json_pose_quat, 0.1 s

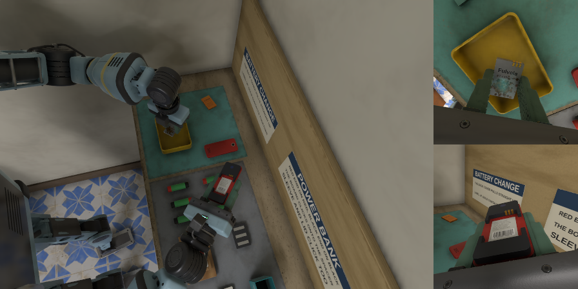R 521 -34 168, 77 64 0, 59 -71 37, 46. L 455 226 59, 0 0 -100, 62 -79 0, 33. Base. Camera 382 -185 797, 22 37 -90, 92 -39 7
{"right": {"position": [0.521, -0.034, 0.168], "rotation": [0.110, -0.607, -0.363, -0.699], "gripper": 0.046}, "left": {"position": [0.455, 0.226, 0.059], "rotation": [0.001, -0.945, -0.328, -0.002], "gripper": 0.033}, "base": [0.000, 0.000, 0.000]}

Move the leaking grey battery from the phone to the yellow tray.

{"right": {"gripper": 0.037}, "left": {"position": [0.455, 0.226, 0.042], "gripper": 0.031}}
